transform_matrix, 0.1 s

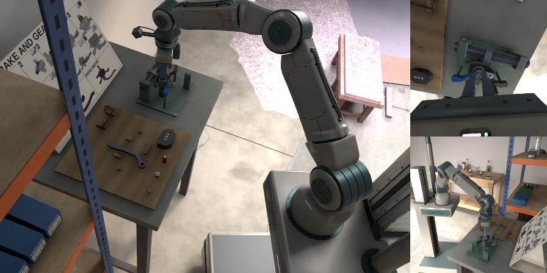R 484 -469 967, 1 0 -100, -5 -100 0, 12. Base. Camera 512 424 1861, -14 -58 -80, -99 4 14
matrix: 0.999 -0.051 0.007 0.484 -0.051 -0.999 -0.002 -0.469 0.007 0.002 -1.000 0.967; gripper: 0.012
base: 0.000 0.000 0.000

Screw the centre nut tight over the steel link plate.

matrix: 0.999 -0.045 0.003 0.483 -0.045 -0.999 0.001 -0.468 0.003 -0.001 -1.000 0.967; gripper: 0.000
